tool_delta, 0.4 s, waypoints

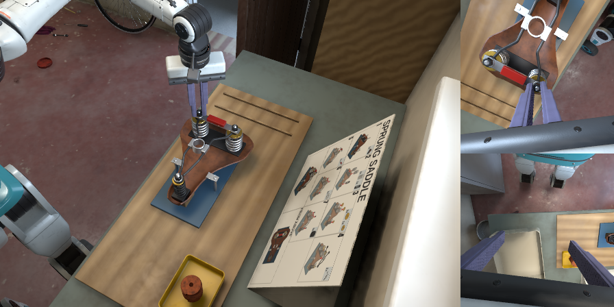R -385 481 163, 0 100 0, 61 0 79, 128. L -66 706 641, 0 100 0, -98 0 -18, 14. Base. Camera 870, 2 81 58, 100 -2 0

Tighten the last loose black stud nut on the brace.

R500500500 L500500500500500573486 B500500500
